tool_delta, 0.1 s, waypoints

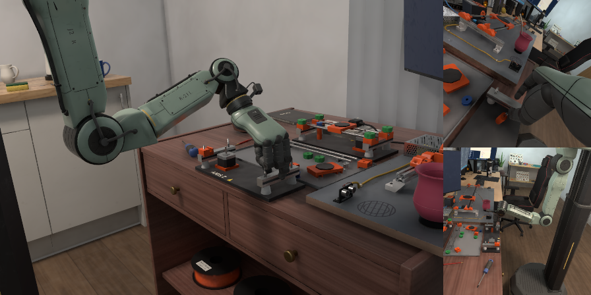R 105 349 917, 11 99 7, 59 -1 -81, 13, tips 19 33 148, 20 79 150, 8 52 89, -13 48 80. Base. Camera 412, -2 30 96, 100 6 0

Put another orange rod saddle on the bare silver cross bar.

R519503464500500500508t500495500i499505500m500500500r500500500 B500500501
